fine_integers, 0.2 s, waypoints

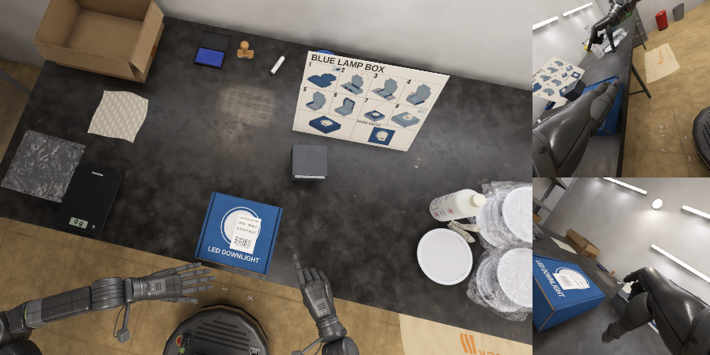R 532 -217 165, 53 36 -76, 64 42 64, 72, tips 15 -12 123, 15 106 124, 6 43 74, -10 40 66, -21 39 60. L 405 113 106, -3 -15 -99, -42 90 -13, 29, tips 55 -104 74, 26 -143 96, 4 -154 102, -18 -145 97, -40 -123 85. Base. Camera 564 -107 1113, 22 5 -97, 23 -97 0
53239,-21706,16539,12660,23654,8651,7196,1540,-1229,12298,1546,10611,12357,627,4322,7392,-989,4025,6605,-2146,3935,5985,40520,11320,10598,6517,-30035,2194,2895,5505,-10436,7397,2649,-14304,9644,420,-15357,10180,-1753,-14480,9695,-3986,-12297,8502,0,0,0

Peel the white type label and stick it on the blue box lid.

53238,-21710,16552,12664,23651,8648,7198,1562,-1243,12288,1550,10606,12359,624,4312,7353,-991,4030,6592,-2135,3922,5930,42056,15966,12508,6775,-30045,2512,2847,5505,-10441,7389,2617,-14382,9682,465,-15295,10240,-1754,-14518,9658,-4006,-12312,8525,-2,-5,0
